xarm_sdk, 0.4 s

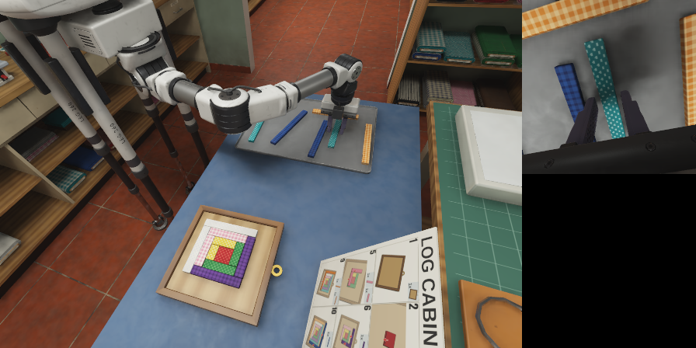R 761 270 27, 0 0 -100, 98 19 0, 32. Base. Camera 958 -429 638, -40 50 -77, 84 54 -9
arm.set_servo_cartesian([761.4, 269.7, 27.2, -179.8, 0.1, 101.0])
arm.set_gripper_position(248)
base.move(0.0, 0.0, 0.0)

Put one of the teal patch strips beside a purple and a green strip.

arm.set_servo_cartesian([761.0, 269.6, 21.0, -180.2, -0.2, 100.5])
arm.set_gripper_position(1)
